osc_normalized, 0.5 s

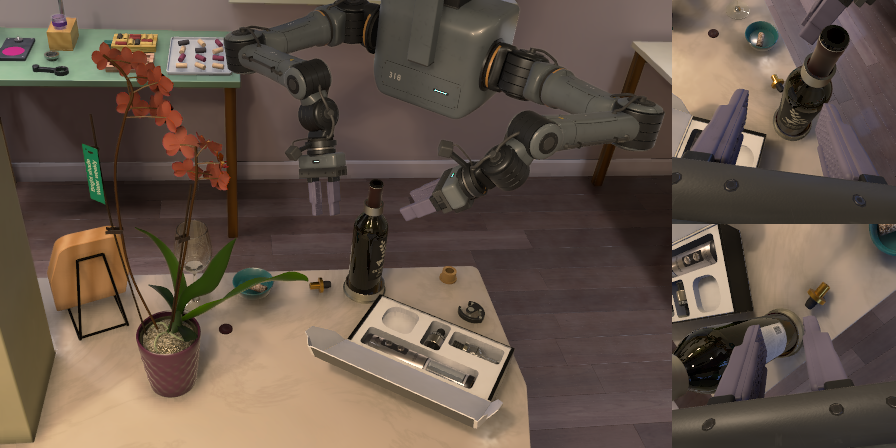R 551 32 203, 34 39 -86, 11 -92 -37, 34. L 544 233 305, 18 -74 -65, -98 -20 -3, 60. Base. Camera 1656 711 1150, -69 -40 -60, -55 83 7

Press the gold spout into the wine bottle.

[0.162, -0.047, -0.248, 0.028, 0.410, -0.390, 0.28, -0.206, -0.124, 0.292, -0.352, -0.021, 0.008, -0.27, 0.000, 0.000, 0.000]
